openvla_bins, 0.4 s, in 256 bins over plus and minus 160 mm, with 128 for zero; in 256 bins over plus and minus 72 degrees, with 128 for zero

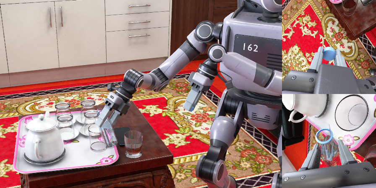R -140 117 1609, -54 84 2, 52 31 80, 47. L 170 43 1493, -43 88 21, 40 -2 91, 32. Camera 908, 1 -91 -41

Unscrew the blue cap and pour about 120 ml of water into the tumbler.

128 155 138 116 130 124 114 128 128 128 128 128 128 60
